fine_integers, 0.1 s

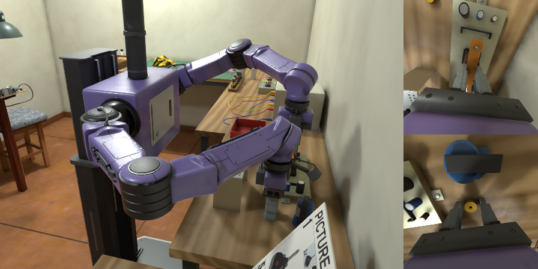R 500 -189 833, 0 0 -100, 0 -100 0, 42. L 535 21 918, 0 0 -100, 100 1 0, 21. Base. Camera 492 -858 1329, -24 88 -41, 96 27 1
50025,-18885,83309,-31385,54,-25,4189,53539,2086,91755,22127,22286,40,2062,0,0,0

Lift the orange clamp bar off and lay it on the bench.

50039,-18893,84691,-31383,39,-18,4189,53554,2079,93039,22128,22284,42,0,4,0,-2
